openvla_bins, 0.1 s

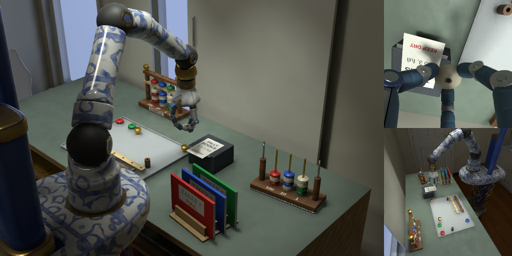R -17 -7 1802, 1 87 49, -53 -42 74, 27, tips 0 -21 146, 18 11 146, -20 11 146. Base. Camera 1029, -1 -87 -49

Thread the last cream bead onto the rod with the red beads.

148 129 116 128 131 130 23 128 128 128 128 128 128 128 128 128 128 128 128
